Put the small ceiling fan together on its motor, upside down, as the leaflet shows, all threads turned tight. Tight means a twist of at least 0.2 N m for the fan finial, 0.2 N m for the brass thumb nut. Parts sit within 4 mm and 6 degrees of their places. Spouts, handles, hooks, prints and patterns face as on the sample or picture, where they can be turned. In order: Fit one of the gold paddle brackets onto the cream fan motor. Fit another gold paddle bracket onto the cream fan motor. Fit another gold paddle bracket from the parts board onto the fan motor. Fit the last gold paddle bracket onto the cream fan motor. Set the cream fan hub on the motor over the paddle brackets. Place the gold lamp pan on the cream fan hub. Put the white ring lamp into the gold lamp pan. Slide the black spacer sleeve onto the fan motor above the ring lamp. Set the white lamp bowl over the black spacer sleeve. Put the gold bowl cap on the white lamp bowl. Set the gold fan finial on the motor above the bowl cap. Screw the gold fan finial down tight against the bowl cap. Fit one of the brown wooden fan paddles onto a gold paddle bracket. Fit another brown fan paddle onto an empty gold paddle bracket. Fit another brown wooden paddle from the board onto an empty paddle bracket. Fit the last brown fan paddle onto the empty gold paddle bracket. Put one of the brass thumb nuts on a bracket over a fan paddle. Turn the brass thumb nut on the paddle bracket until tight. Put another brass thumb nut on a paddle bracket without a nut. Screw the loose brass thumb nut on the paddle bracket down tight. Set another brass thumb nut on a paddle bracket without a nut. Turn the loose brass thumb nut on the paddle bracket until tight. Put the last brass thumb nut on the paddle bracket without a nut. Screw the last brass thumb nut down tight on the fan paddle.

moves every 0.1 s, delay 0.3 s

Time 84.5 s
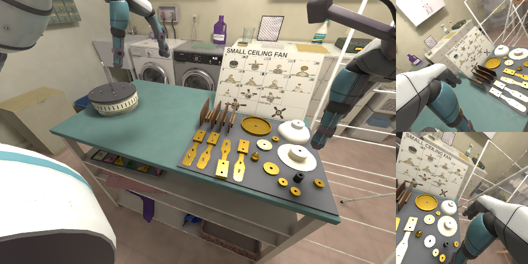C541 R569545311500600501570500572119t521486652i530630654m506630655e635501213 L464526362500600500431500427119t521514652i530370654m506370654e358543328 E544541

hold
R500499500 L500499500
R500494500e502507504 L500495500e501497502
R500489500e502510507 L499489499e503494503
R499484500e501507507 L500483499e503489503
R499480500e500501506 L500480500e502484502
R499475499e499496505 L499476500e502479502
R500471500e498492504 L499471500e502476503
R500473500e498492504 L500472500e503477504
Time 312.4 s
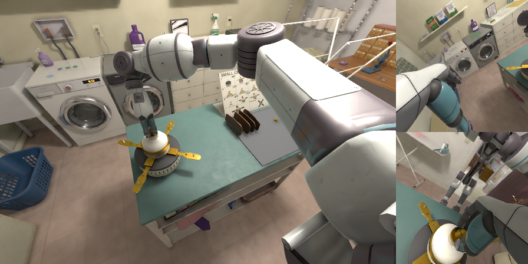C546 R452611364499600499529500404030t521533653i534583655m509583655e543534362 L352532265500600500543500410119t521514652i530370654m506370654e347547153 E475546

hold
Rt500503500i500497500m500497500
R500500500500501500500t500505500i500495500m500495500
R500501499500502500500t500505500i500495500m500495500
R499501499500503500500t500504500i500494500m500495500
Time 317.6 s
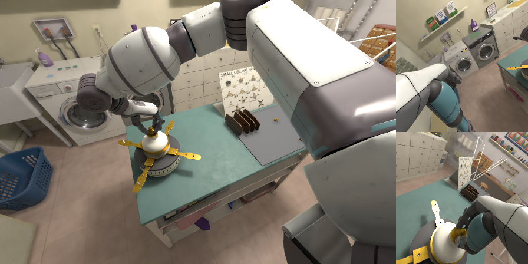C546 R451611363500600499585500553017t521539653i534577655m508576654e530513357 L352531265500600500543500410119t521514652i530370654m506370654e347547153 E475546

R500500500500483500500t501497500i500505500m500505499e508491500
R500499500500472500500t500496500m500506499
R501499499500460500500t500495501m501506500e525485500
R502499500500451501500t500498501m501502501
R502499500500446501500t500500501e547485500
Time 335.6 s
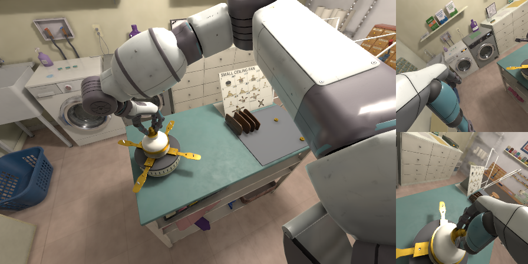C546 R451611363500600500570500571021t522537653i534578654m509578655e535513358 L352531265500600500543500410119t521514652i530370654m506370654e347547153 E475546

R502499500500445501500e554489499
R502499500500443501500
R502500499499442501500e563499496
R502500500499444501500m500500501
R501499501500449502500e547498493
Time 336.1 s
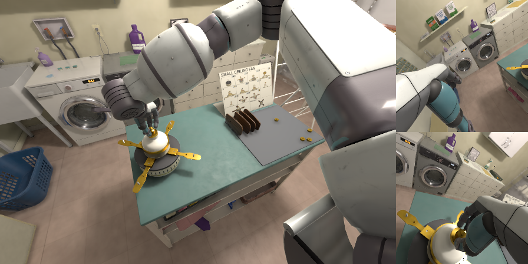C546 R451611363501600500502500600028t522534653i534582654m509582654e552507358 L352531265500600500543500410119t521514652i530370654m506370654e347547153 E475546

R501501500499454501500t499499500i500501500
R500500500499460501500e518487493
R500498501499469501500e506480492
R500499501499477501500t500500501e495474492
R500498501499481501500
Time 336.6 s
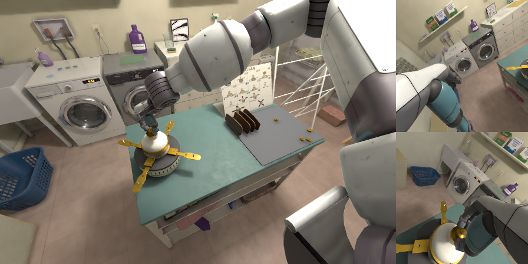C546 R452611362501600501421500562028t522534653i534582654m509582655e575505355 L352531265500600500543500410119t521514652i530370654m506370654e346547153 E475546

R500502500499483500500
R499499502500483500500e499499500
R499499502500482500500e511522506
R500502500499479500500e523548512
R500499501499477500500e526558512
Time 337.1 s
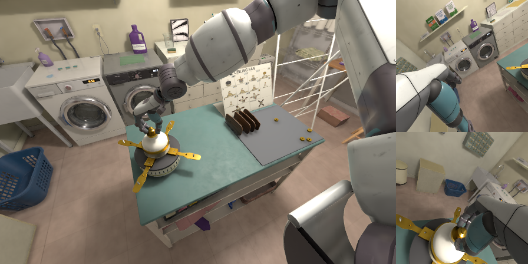C546 R452611363500600501403500523029t521533654i534583654m509582655e574495352 L352531265500600500543500410119t521514652i530370654m506370654e347547153 E475546

R501501500499476500500
R501501500499475501500
R499499500500472501500
R499500500500466500500e489535508
R499500501500461499500
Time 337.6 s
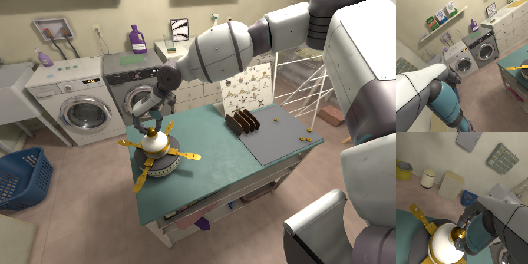C546 R452611363500600501401500487029t521534654i534583654m509582655e581515356 L352531265500600500543500410119t521514652i530370654m506370654e346547153 E475546

R499501501500454499500e465525509
R499501501500448499500e453518508
R498501500500444499500e444512507
R498501500500443499500e439508505
R498501500501443498500
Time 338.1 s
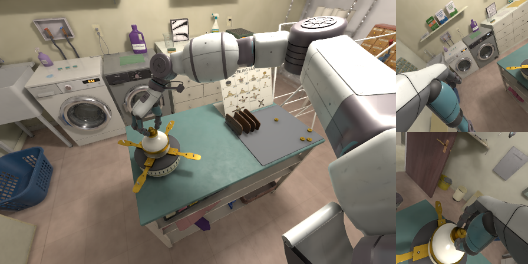C546 R452611363499600501427500432029t521534654i534583654m509582655e575532360 L352531265500600500543500410119t521514652i530370654m506370654e347547153 E475546

R498499500501444498500e440491498
R499501499501449498500e447486496
R499499500502456498500
R499500500502467498500
R500501501502478498500e481495497
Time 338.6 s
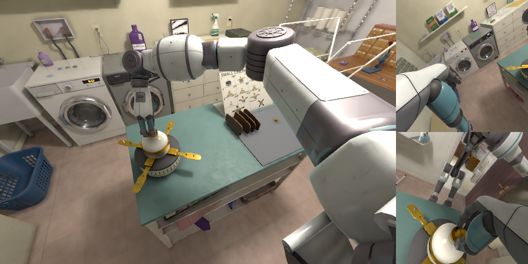C546 R452611363497600499515499401029t521534654i534583654m509582655e548536362 L352531265500600500543500410119t521514652i530370654m506370654e347547153 E475546

R500500501502488499500
hold
hold
hold
R500500501
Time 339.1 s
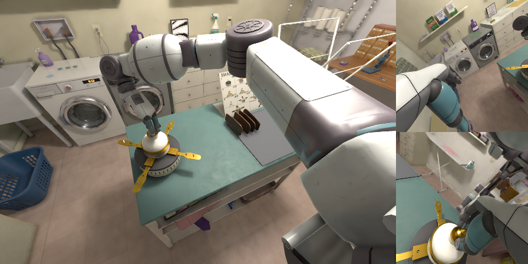C546 R452611364499600499563500422029t521534654i534583654m509582655e535533361 L352531265500600500543500410119t521514652i530370654m506370654e347547153 E475546

hold
Rt500502500m500499500
R500501499500501499500t500505500i500497500m500496500
Rt500506500i500496500m500495500
R500501499500502499500t500506500i500496500m500495500
R500501500500503500500t500501500i500496500m500495500
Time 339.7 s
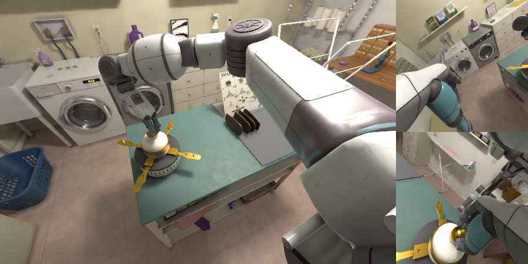C546 R452611364499600500563500423028t522534654i534583654m509582655e535533361 L352531265500600500543500410119t521514652i530370654m506370654e347547153 E475546

R500501500500504500500i500496500m500500499
R501500500500504500500t500504499i499500500m500499499
R501500501500507500500t501517495i499495498m500494497
R500500501500511500500t502527491i498491496m500488495
R501500500500515500500t503526491i499490496e510500502
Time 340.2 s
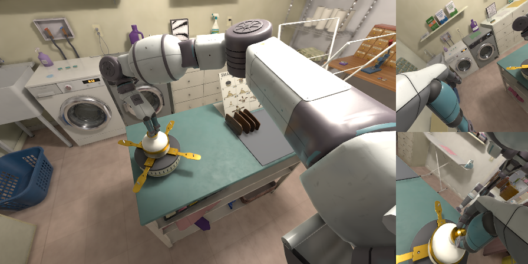C546 R452612364500600500560500420019t522538654i534578655m509577655e535533361 L352531265500600500543500410119t521514652i530370654m506370654e347547153 E475546

R501499500500518500500t504526491i498490497m499488495
R501498500500519501500t504523492m499489496
R501498500500520501500t504527490i498489497m499487495e518500502
R502498500500520501500t504529489i498487496m499486494
R501498500500520500500t505532488i498486496m499485494
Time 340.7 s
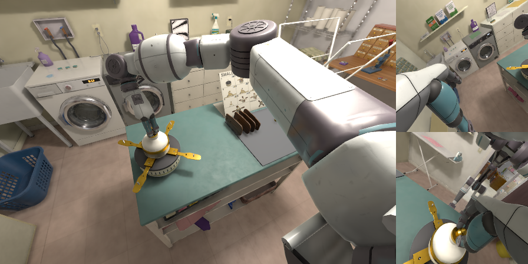C546 R452612363501600500542500409015t521541653i534576653m509577654e539534361 L352531265500600500543500410119t521514652i530370654m506370654e347547152 E475546

R501498500500520500500
R501498499500521501500e521498501
R502498499500521501500i497486495
R502498499500520501500
R502498499500520501500
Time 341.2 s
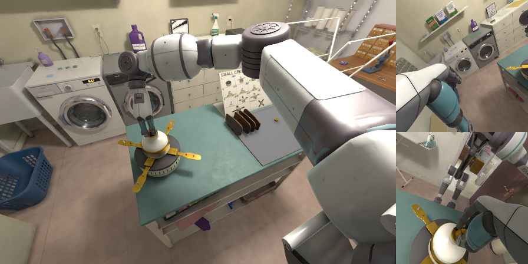C546 R452612364500600500512500401014t521541653i534576654m508576654e548535362 L352531265500600500543500410119t521514652i530370654m506370654e347547152 E475546

R501498499500520500500e523496499
R501498499500521500500
R501498499501521500500
R501498499501520501500e524495498
R501498499501520501500
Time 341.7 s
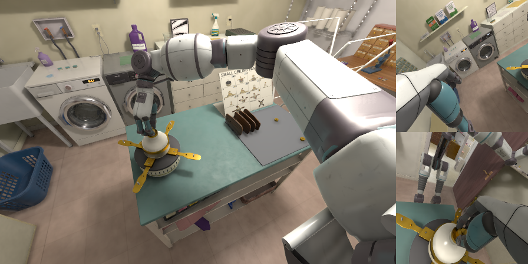C546 R452612363500600500474500404014t520541653i534576654m508576654e558534362 L352531265500600500543500410119t521514652i530370654m506370654e347547152 E475546

R501498499500521501500
R501498499500521500500e521492496
R501498499500520500500
R501498499501520500500
R501498499501521501500t509531488m500485493e519488496
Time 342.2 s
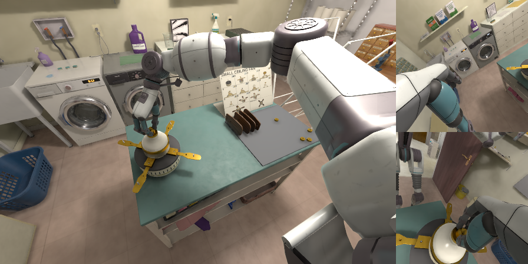C546 R453612363500600500442500419014t519542653i534576654m508576654e569532361 L352531265500600500543500410119t521514652i530370654m506370654e347547152 E475546

R501498500501521501500
R500498500500521500500
R500498500500521500500
R500498500501517500500e510481495
R500498500501512500500
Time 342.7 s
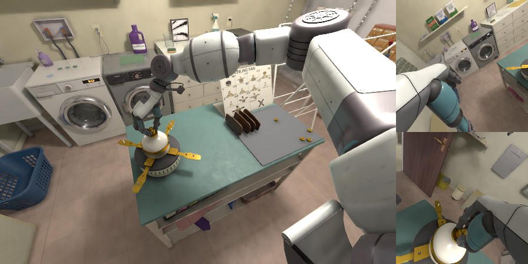C546 R453612363499600500417500444014t518542653i534575654m509577655e577528359 L352531265500600500543500410119t521514652i530370654m506370654e347547153 E475546

R500498500500508500500t511531487m499483492
R500498500500507500500
R500498500501507500500
R500498500501508500500
R500497500500508500500
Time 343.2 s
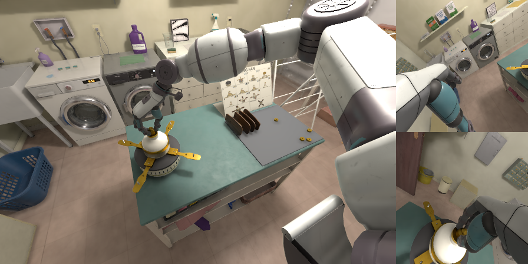C546 R453612363499600500406499466014t518542653i534575654m509577655e581522358 L352531265500600500543500410119t521514652i530370654m506370654e347547153 E475546

R500497500500508500500t512531488
R500498500500508500500e499483497
R500498500501508499500
R500498500501508499500t513531487m498482492
R500497500500507500500
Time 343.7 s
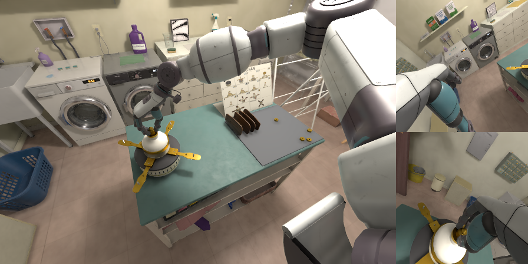C546 R453612363499600500403499477014t518542653i534575654m509578655e582518357 L352531265500600500543500410119t521514652i530370654m506370654e347547153 E475546

R500500500500498500500
R500500500500495500500
hold
Rt513531488m500483493
hold
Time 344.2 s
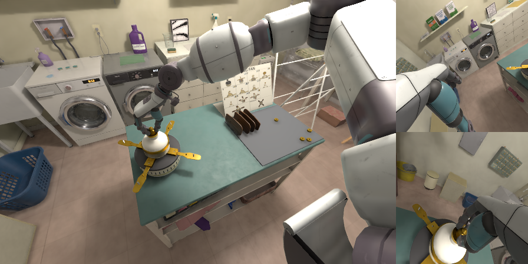C546 R453612363499600500401499485014t519542653i534575654m508577654e581514356 L352531265500600500543500410119t521514652i530370654m506370654e347547153 E475546

R500499499500504500500
R500499499500508500500
R500499499500511500500
R500499499500512500500e496485497
R500499499500513499500e499491498
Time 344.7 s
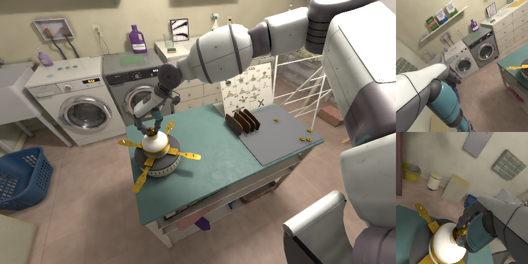C546 R453612363499600500402499483014t520542653i534575654m508577654e582515356 L352531265500600500543500410119t521514652i530370654m506370654e347547153 E475546

R500499499500513499500t514532487i497486495m499483492e500497499
R499499499500511500500
hold
hold
Re501501500
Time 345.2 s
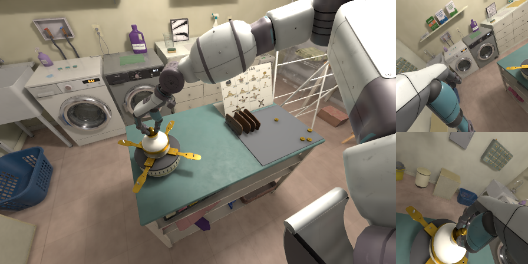C546 R453612362499600500400499501014t519542653i534575654m508577655e582511355 L352531265500600500543500410119t521514652i530370654m506370654e347547153 E475546

R500500500500500500500e500500500
Rt516532487
hold
hold
hold
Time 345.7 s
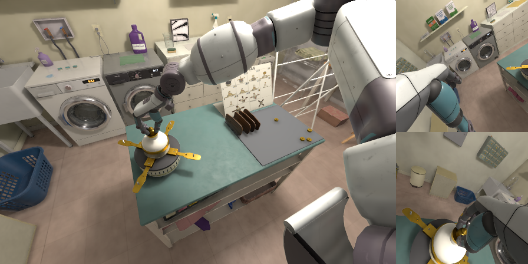C546 R452612362499600500400499505014t519542653i535575654m507577654e582510355 L352531265500600500543500410119t521514652i530370654m506370654e347547152 E475546

Rt510520494i497492497m500490496
R499499499t502503499i499499499m500498499e502502500
Rt500499500i500501500m500501500e502507501
hold
Rt501500500i500501500m500501500
Ri500501500m500501500
Rt501497500i500504500m500504500
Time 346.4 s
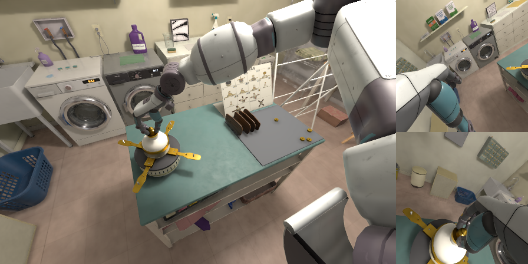C546 R452612362499600500400499505017t518539653i534576654m507578655e582512355 L352531265500600500543500410119t521514652i530370654m506370654e347547153 E475546

Rt502492499i500509500m501508499
Rt503490500i499509501
Rt502494500i499505501m501504500
Rt501498500m501500500
Rt500501500i500499500
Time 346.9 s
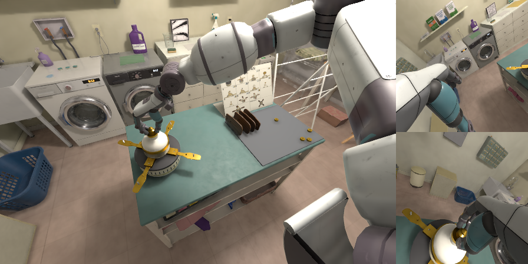C546 R452611362499600500400499505025t519536653i535580654m507582655e583512355 L352531265500600500543500410119t521514652i530370654m506370654e347547153 E475546

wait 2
R500498500
R500495500e504503500
R500488500e506503499
R500480500e506499498
R500475501e506491496
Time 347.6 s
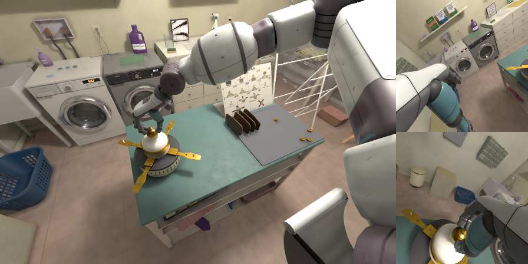C546 R452611362499600500400499505035t521530653i534585655m509586654e583512355 L352531265500600500543500410119t521514652i530370654m506370654e347547153 E475546

R500481500
R500488500
R500495500
hold
hold
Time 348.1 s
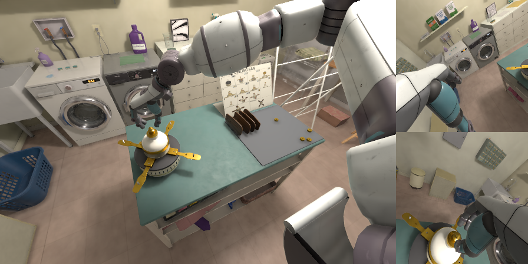C546 R452602362498600500400498505035t521530653i534585655m509586654e585511354 L352531265500600500543500410119t521514652i530370654m506370654e347547153 E475546

hold
R501497500500502500500i500499500
R502495501500504500500t500504500i500495500m500496500
R507495504500512500500t500508500i500492500m500493500
R513498507500520500500t500510500i500495500m500490500
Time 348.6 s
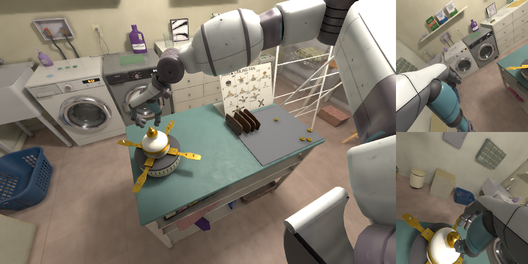C546 R452601362499600500400499506035t521530653i534585655m509586654e586510354 L352531265500600500543500410119t521514652i530370654m506370654e347547153 E475546

R525500512500528500500t500504500i500494500m500496500e523503493
R535502518500533499500t500503500i500496500m500496500e533515493
R548506526500538499500i500498500m500499500e539517490
R556506532501540500500t501510497i499495498m500495498e540512486
R562510535501540500500t500501500i500499500m500499500e540514485
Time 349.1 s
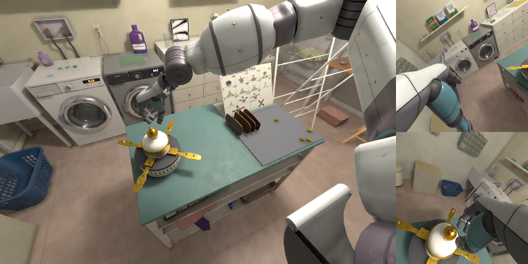C546 R460600366499600500407499536018t521539653i534577655m509577654e591507351 L352531265500600500543500410119t521514652i530370654m506370654e347547153 E475546

R564512535500539499500t500504499i499497499m500499499e535515486
R565513535500537498500t501509498i499495499m500496499e531514486
R564513535500536498500t500498501i500501500m500500501e529512486
R564515535500535499500t500502500i500499500m500499500e524511487
R564517535500535499500t499493502i501504501m500503501e523522489
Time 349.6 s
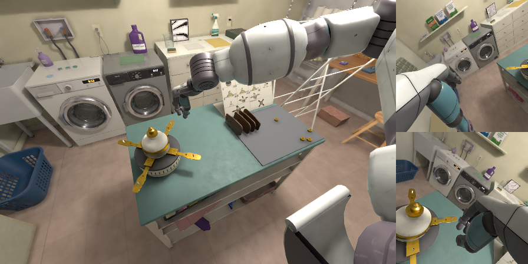C546 R489604382499600500451500587010t522543652i533573654m509574653e611515345 L353531265500600500543500410119t521514652i530370654m506370654e347547153 E475546

R564518535500535498500m500502501e520525491
R564520535499536498500e513520494
R563522535500537498500e507512497
R562524534500538499500e501509500
R559527533499540499500e493508506
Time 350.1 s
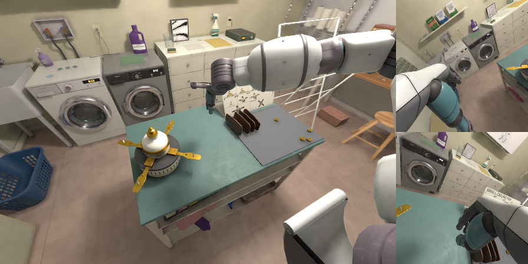C546 R521612399499600500510500600012t521542653i534574654m509575654e624525338 L352531265500600500543500410119t521514652i530370654m506370654e347547153 E475546

R555530531499541499500e486509511
R544535524499539498500e481512515
R531534517500535499500e478512516
R517533509500525499500e479512515
R508531504500514499500e484511511
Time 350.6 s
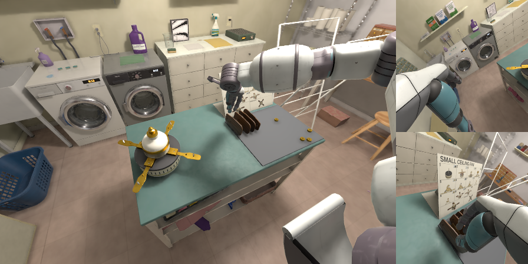C546 R551625416498600499571502571013t521541653i534575654m509575655e624530339 L352531265500600500543500410119t521514652i530370654m506370654e347547153 E475546

R503526501500506499500
R500517500
R500510499
hold
hold
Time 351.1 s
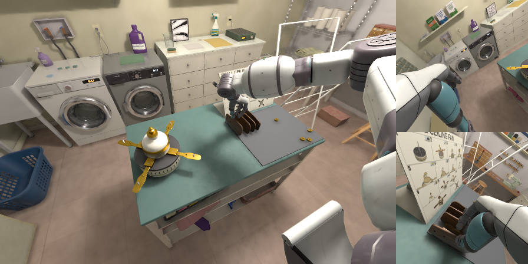C546 R558640419499600500589501545013t521541653i534575654m509575655e617536344 L352531265500600500543500410119t521514652i530370654m506370654e347547153 E475546

R500500500
hold
R500501500
R500502500500499499500
R500504500
R500505500
R500506500500500499500
R500506500
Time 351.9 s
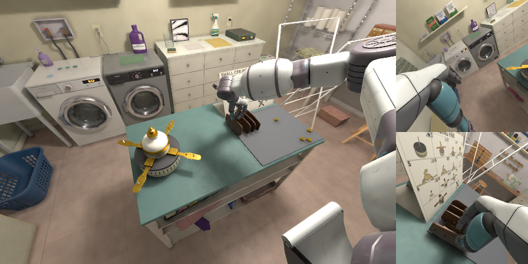C546 R558642419499600500589501546013t521541653i534575654m509575655e616537345 L352531265500600500543500410119t521514652i530370654m506370654e347547153 E475546

R500506499
R500505500
R500505500
R500506500
R500506500
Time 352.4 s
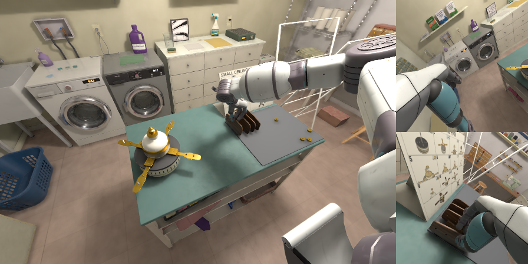C546 R558645419501600499589500546013t521541653i534575654m509575655e614538346 L352531265500600500543500410119t521514652i530370654m506370654e347547153 E475546

R500505500
R500504500
R500504500
R500503500
hold
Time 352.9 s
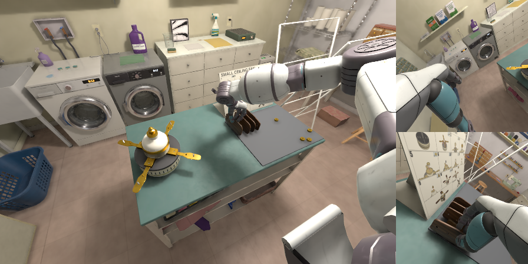C546 R558648419501600499589500546013t521541653i534575654m509575655e614540346 L352531265500600500543500410119t521514652i530370654m506370654e347547153 E475546

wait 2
Rt500503500i500498500m500497500
Rt500505500i500496500m500495500
Rt500505500m500494500
Rt500505500i500496500m500494500
Rt500504500i500496500m500494500
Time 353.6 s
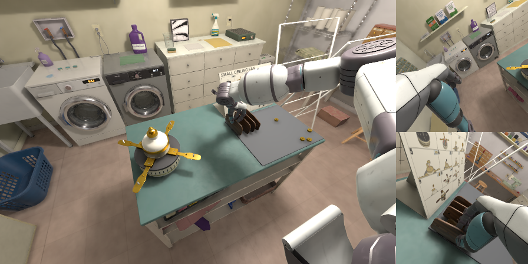C546 R558649419501600499589500546012t521542653i534574654m509575655e613540346 L352531265500600500543500410119t521514652i530370654m506370654e347547153 E475546

Rt500499500i500495500m500499499
Rt500503499i500499500m500498499
Rt501510497i499498499m499496498
Rt502518494i498496497m499492496
Rt502519494i498493497m499491496
